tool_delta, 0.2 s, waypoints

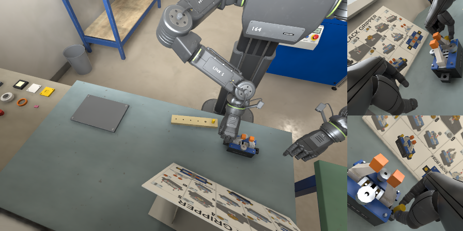R 201 624 298, -1 100 0, -31 -1 -95, 3, tips 13 27 104, 13 48 106, 6 37 53, -8 36 47, -18 35 43. L 383 575 223, -21 97 -7, 87 22 44, 13, tips 12 -21 105, 13 -58 106, 5 -36 62, -9 -34 56, -18 -33 50. Base. Camera 677, -1 84 54, 100 1 0

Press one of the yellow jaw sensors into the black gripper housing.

R500501504501500500497t501509497i502491497m500500500r500499501l500500500 L500500500500500500501t500500500i500500500m500500500r500500500l500500500 B500501500
